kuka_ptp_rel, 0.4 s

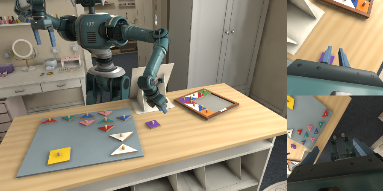R joints 119 10 -91 83 -62 97 -105, 416 18 405, 0 0 -100, 0 -100 0, 110. L joints 85 84 -114 78 -98 88 155, 268 623 84, -46 18 -87, 38 93 0, 23. Torso joints 484. Base. Camera 1074 1006 613, -76 -47 -45, -51 86 -4

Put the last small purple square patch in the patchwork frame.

R: PTP_REL {A1 0.04, A2 -0.03, A3 0.02, A4 0.07, A5 0.02, A6 -0.01, A7 0.10}
L: PTP_REL {A1 -2.36, A2 -13.91, A3 -4.84, A4 -13.30, A5 11.62, A6 2.19, A7 8.76}
